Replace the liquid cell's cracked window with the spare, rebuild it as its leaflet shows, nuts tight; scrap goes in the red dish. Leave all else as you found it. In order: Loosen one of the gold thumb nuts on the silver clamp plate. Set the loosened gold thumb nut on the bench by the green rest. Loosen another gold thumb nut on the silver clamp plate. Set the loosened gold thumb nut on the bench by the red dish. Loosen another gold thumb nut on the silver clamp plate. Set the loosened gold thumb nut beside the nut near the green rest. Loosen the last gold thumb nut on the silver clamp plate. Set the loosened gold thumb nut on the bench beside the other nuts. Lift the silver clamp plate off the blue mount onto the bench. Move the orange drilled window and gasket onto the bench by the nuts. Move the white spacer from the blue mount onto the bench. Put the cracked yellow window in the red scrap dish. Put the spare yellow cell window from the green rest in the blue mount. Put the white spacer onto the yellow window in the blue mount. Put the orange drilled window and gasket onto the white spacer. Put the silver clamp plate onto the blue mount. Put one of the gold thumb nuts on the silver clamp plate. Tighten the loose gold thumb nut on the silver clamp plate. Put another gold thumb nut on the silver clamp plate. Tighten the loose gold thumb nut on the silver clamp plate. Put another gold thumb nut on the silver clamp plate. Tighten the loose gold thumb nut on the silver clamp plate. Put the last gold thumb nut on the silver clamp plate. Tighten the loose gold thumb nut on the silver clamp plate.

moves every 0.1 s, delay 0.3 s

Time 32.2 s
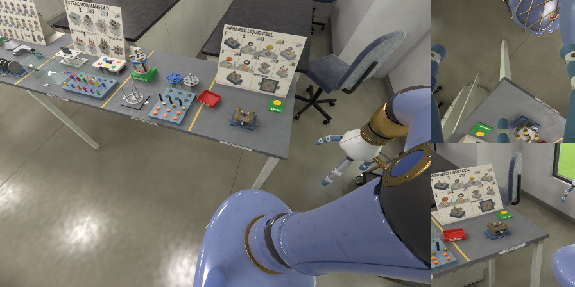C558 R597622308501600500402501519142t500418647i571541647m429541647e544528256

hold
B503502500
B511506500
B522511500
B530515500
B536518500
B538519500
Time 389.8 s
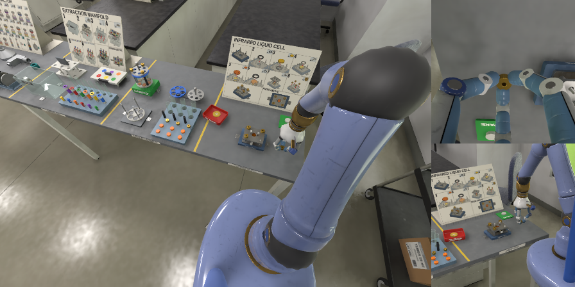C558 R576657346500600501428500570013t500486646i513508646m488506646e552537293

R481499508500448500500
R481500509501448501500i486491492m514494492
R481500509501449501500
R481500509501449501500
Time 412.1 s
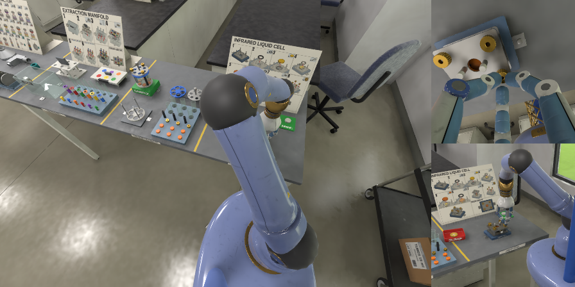C558 R554654356500600499547499412009t500489647i509506647m486507649e508552303

R500499500500442500500
R500499499500441500500
R500500500500442501500
R500500500500442501500
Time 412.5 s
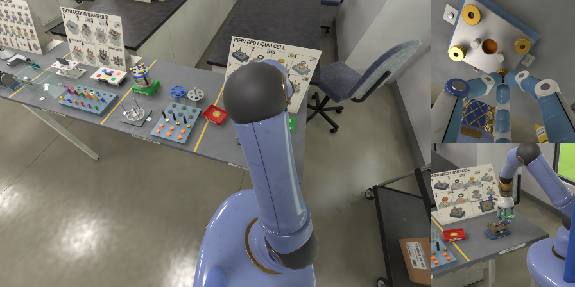C558 R554654356500600500598500480006t500489647i509505647m490505647e517546300

R500500500500442500500
R500500500500442500500e514495498
R500501500500446501500
R500506500500467501500
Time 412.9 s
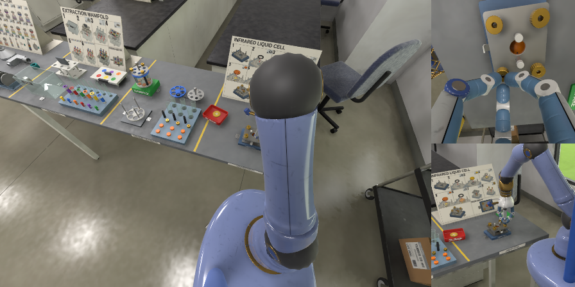C558 R554654356500600500576500565006t500489647i509505647m491505647e526542299

R500510500500493500500
R500508500500524500500
R501506499499548500500
R501505499499557500500i502501502e480508506
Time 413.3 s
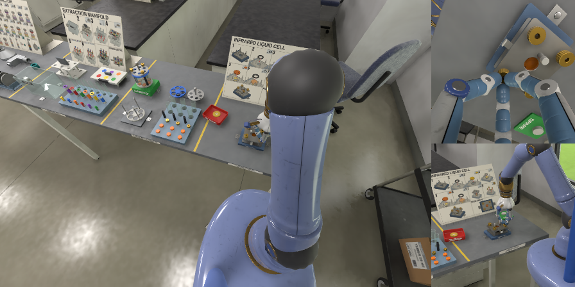C558 R554656357500600500524500597005t500489647i509505646m491505647e532540299

R500505499499559499500i502502502
R500505499499560499500m500501500
R500505499500560500500i502502503
R500505500500560500500t500501500i503503503
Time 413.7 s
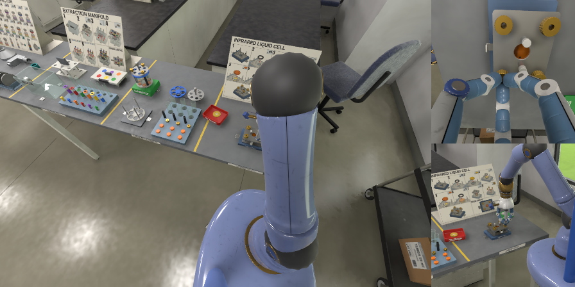C558 R554656357500600500580500560004t500489647i508504645m491505647e527542300

R500505500499560499500e475515507
R500505500499560499500i504503504e474517507
R500505500500560500500i505504504e476517507
R500505500500560500500e477518507
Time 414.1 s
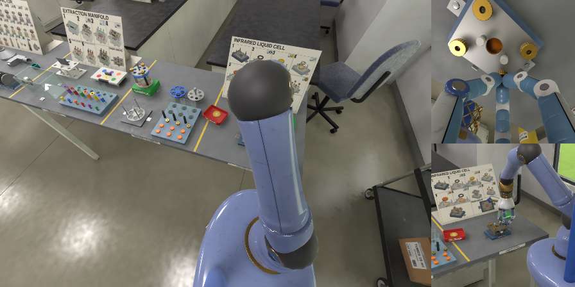C558 R554656357500600500597500475004t500490646i507504645m490505647e519546301

R500505501500556500500i506505504m502501499e479518506
R500505501500535500500i507505504m502500499
Rt500499501i507506505
Ri508506505m501497499
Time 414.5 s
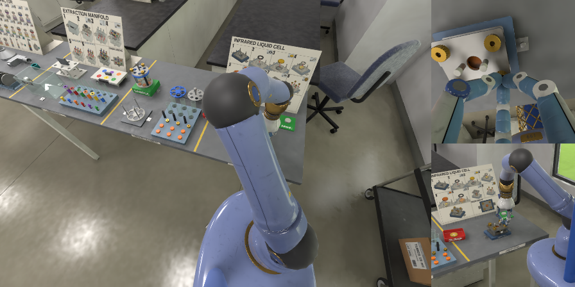C558 R554656356500600500541500409004t500490646i506503645m490507647e509552304

Ri508507505m501496499
R500504501500499500500t500496500i511509505m499497499
R500497501500492500500t500489500i518513505m493499499
R500491501500481500500t500486500i522515504m490501499
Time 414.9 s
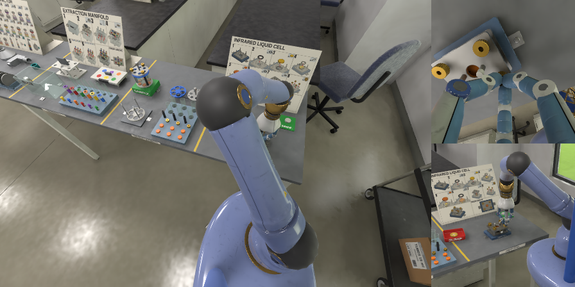C558 R554656356500600500523500403004t500490647i507503645m491509647e506555304

R500491500500467500500t500492500i511507501m492503500
R499495499500457500500t500498500i499498498m496503501
R500499500500453500500i494495498
R501500500500452500500t500502500i494495498
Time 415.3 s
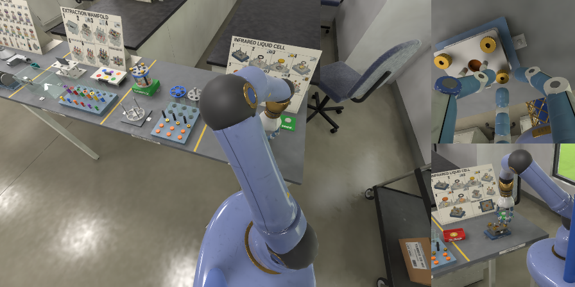C558 R554654356500600500543500410029t500479647i523515649m484508646e507553303

R500499500500451500500t500501500m501500500
R499500500500452500500m501500500e515492497
R500504500500455501500
R500508500500461501500
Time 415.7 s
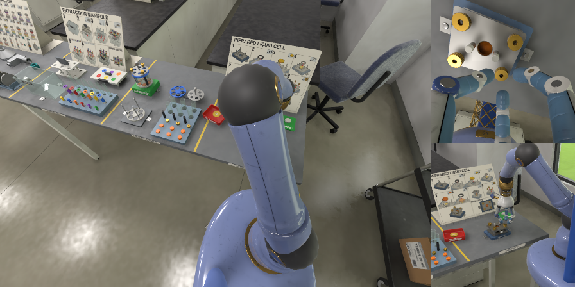C558 R554653356500600500592500461027t500479647i519511647m481510647e515547300

R500511500500477500500
R500512499
R500508500
hold
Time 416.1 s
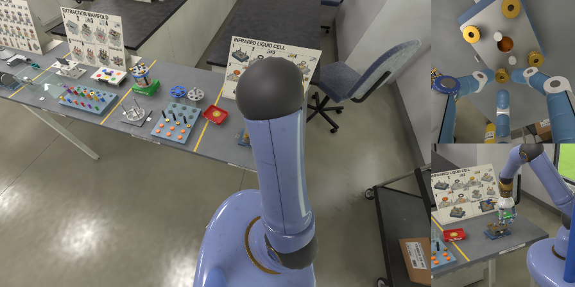C558 R554656356500600500597500523025t500479647i518510647m482510647e522544300

R500500500
hold
Rt500503500i497498500m502499500
Rt500505500i495497500m504498500
Rt500505500i495497500m504498500
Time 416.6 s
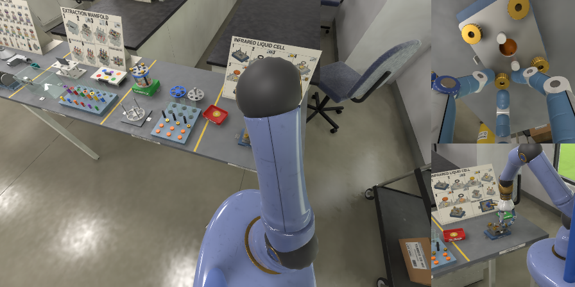C558 R554659356500600500597500525025t500479647i518510647m482510647e522545302

Rt500501500i495497500m504498500
Ri494497499m504497500
Ri499499499m505497500
Rt500505498i494497497m504498498
Rt500513494i485492491m513493492
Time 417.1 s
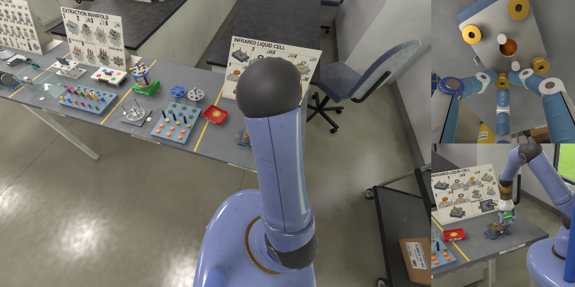C558 R554658356500600500597500525017t500483647i514508647m486508647e522545302

Rt500516492i480489488m517491488
Rt500515493m516491489
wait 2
R501499500500514500500
R501499500500528500500
R500500500500533500500t500515493i480490488m517490490e487506502
R500499500500533500500t500517491i478491486m518488487
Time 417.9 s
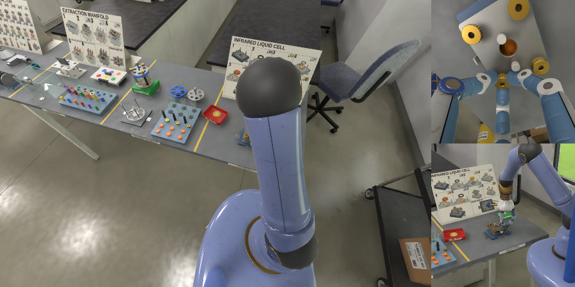C558 R554659356500600500597500525013t500484646i512506647m488506646e522545302

R501499500500532500500t500514493i479493488m516487489
R501499500500532500500t500513493i480495489m514487490
R500499500500533499500
R500499500500531499500i480496490m513486490e485508502
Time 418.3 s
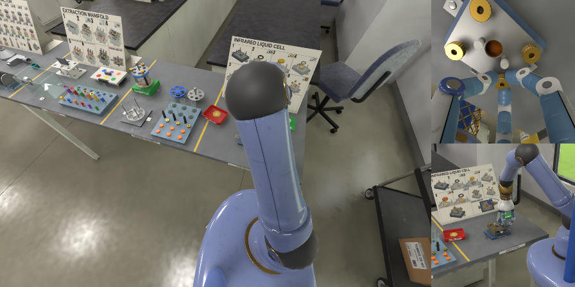C558 R554659356500600500598500479012t500485646i513503647m490509646e517547303

R500499500500519500500t500513494m513485490
Ri479497489m512484490
Rt500515493i477495487m514482488
Rt500517491i475494485m516480486
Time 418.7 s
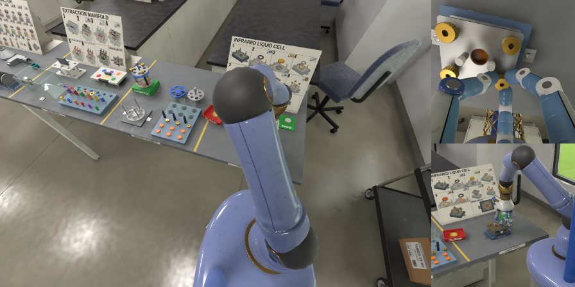C558 R554659356500600500577500436012t500485646i513504646m490510646e512551304

Rt500514493i482492489m515488489
Rt500505498i494497497m505495497
Rt500499500i502499500m500501500
Rt500498500i502500500m499500500
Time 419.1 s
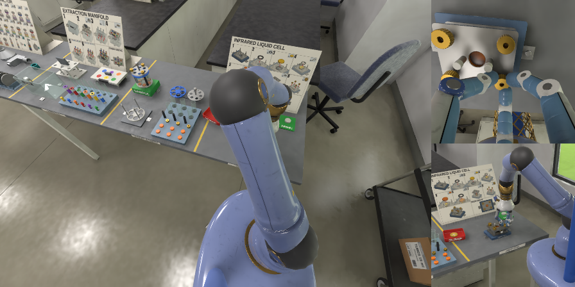C558 R554659356500600500573500432012t500485646i510507646m490510646e511551304

Rt500498500i502500500m498500500
Rt500498500i502500500m498500500
Rt500496500i503501500m497501500
Rt500498500m497501500
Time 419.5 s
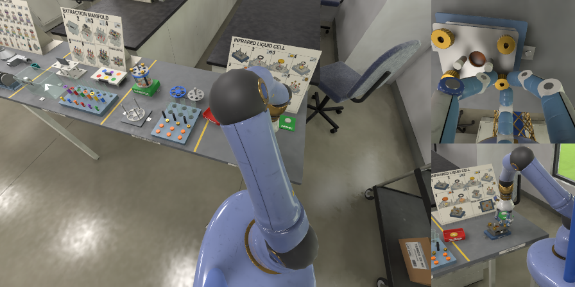C558 R554659356500600500573500432016t500483647i512508647m489512646e511551304

Ri503501500
Ri503502500m497499500
hold
R501497500m498498500
R501493500
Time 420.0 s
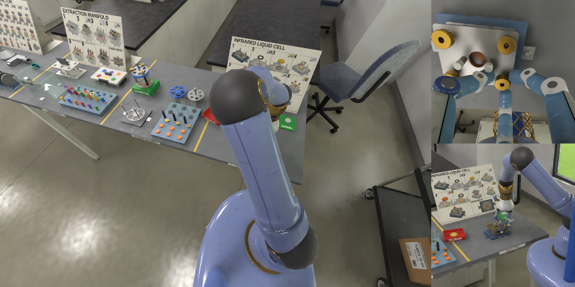C558 R554659356500600500573500432022t500480647i515509647m485513646e511551304

R500487500m499499500
R499484500
R500490500
hold
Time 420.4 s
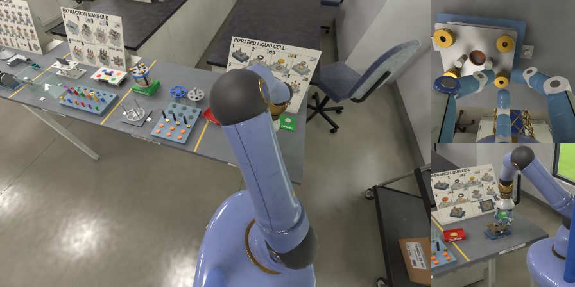C558 R554657356500600500573500432024t500480647i517510647m483510646e512550303

hold
hold
R500486499t500497500i502501500m498501500
R499472498t500492500i507504500m493504500
